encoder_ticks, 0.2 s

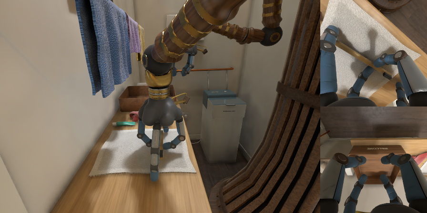R joints -26 -24 30 131 12 -91 -43, 447 -323 1050, 31 -1 -95, 67 71 21, 62, tips 0 -41 179, 41 0 179, 0 41 179, -41 0 179. L joints 48 56 -123 89 52 -63 53, 548 188 881, 0 -1 -100, -99 14 0, 8, tips 0 14 163, 121 0 175, 1 -14 163, -122 0 174. Torso joints 668. Base. Camera 534 632 1202, 3 -93 -36, -100 -2 -3
1753,1771,2395,3535,2183,1015,1556,62,0,-41,179,41,0,179,0,41,179,-41,0,179,2598,2682,652,3062,2634,1336,2646,8,0,14,163,121,0,175,1,-14,163,-122,0,174,668,0,0,2048

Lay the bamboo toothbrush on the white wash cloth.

1753,1771,2395,3534,2183,1016,1556,62,0,-41,179,40,0,179,0,41,179,-40,0,179,2593,2683,644,3056,2629,1348,2646,0,0,10,160,121,0,175,0,-8,159,-121,0,175,669,0,0,2048
